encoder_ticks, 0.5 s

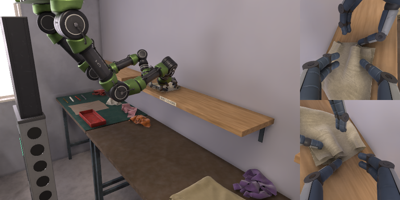R joints 1 26 87 36 -105 18, 711 -112 1179, 69 37 -62, 72 -45 53, 39, tips 0 -28 145, 12 28 147, -12 28 147. L joints -11 32 78 36 -106 10, 698 -30 1183, 55 -56 -62, -82 -20 -54, 48, tips 0 32 146, 12 -33 147, -12 -33 147. Torso joints 839. Base. Camera -216 -1269 1607, 52 79 -33, 83 -55 0
2054,2339,3040,2459,853,2249,39,0,-28,145,12,28,147,-12,28,147,1917,2406,2937,2458,846,2166,48,0,32,146,12,-33,147,-12,-33,147,839,0,0,2048

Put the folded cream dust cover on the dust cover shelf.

2054,2332,3045,2456,850,2248,51,0,-40,147,12,28,147,-12,28,147,1916,2406,2932,2453,851,2164,58,0,43,146,12,-33,146,-12,-33,147,838,0,0,2048
